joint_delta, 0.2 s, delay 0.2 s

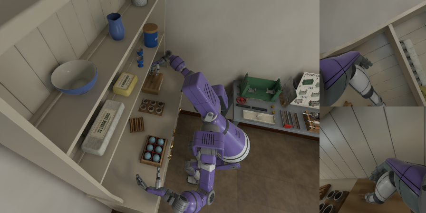R joints 93 54 -12 44 98 -90 -1, 593 -434 123, -1 82 -57, 100 1 0, 35, tips 15 22 124, 24 72 126, 6 72 125, -10 40 66. L joints 19 37 67 120 105 -66 67, 390 418 223, 54 -83 11, -84 -53 12, 96, tips 15 12 123, 21 -106 124, 4 -106 125, -13 -107 122. Torso joints 334. Base. Camera 263 672 1197, 14 -58 -80, -97 -23 0

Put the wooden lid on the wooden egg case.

R443504520552512528516492t500505500i500494500m500496500r500500500 B500500500
